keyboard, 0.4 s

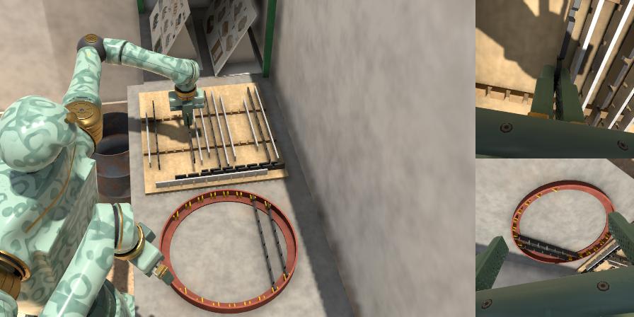R -159 864 502, 14 96 24, -80 -3 60, 110. L -133 1103 1181, 0 100 0, 98 0 19, 5. Base. Camera 1176, 2 74 68, 100 -3 0

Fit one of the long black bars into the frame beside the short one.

L> d24 r23 s52 x5
